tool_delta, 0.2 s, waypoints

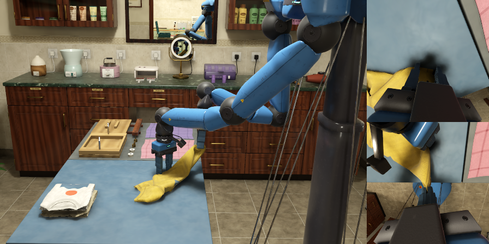R 79 532 1391, -8 97 -24, -11 23 97, 3. L -67 628 1368, 0 100 0, 72 0 69, 40. Base. Camera 644, 1 30 95, 100 -2 0

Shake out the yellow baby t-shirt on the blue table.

R501497488500500500497 L500500501500500500500
